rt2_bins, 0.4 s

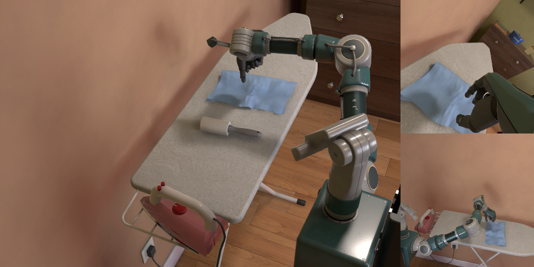R 526 -508 1014, 1 1 -100, 18 -98 -1, 23, tips 15 21 126, 15 75 127, 6 43 83, -10 40 66, -21 39 59. Camera -73 753 2094, 39 -61 -70, -87 -48 -6

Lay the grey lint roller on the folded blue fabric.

0 128 128 128 128 128 128 0 129 110 126 133 144 126 129 171 149 128 128 128 128 128 128
